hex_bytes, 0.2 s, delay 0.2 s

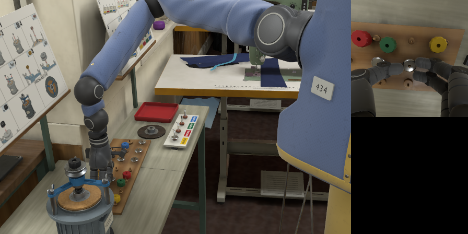R -273 911 1328, 0 100 1, -15 1 -99, 20, tips 0 -24 159, 15 20 161, -15 17 160. Base. Camera 936, -2 44 90, 100 4 0

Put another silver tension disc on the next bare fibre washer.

8407607697FE8037D7F7B800800800800800800800800800800800800
